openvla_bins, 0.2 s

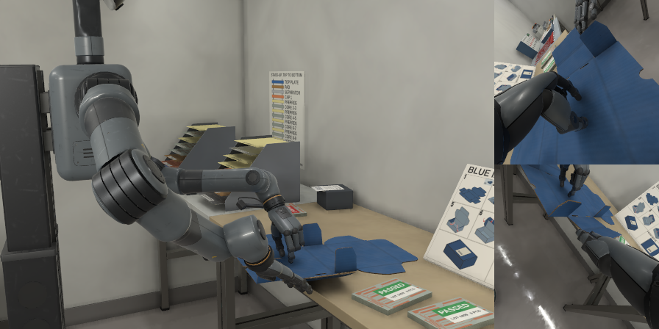R 53 324 1195, -1 99 15, 67 -10 73, 27, tips 58 103 74, 33 142 96, 6 152 102, -22 144 97. L 116 258 1504, 15 96 23, -51 -12 85, 23, tips 17 -19 123, 26 -72 125, 6 -44 75, -13 -40 67. Base. Camera 1344, -2 -98 -18

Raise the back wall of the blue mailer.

136 106 126 125 100 124 74 128 128 128 128 128 128 128 128 128 128 128 128 128 128 128 128 128 128 54 127 127 128 128 128 128 128 128 128 128 128 128 128 128 128
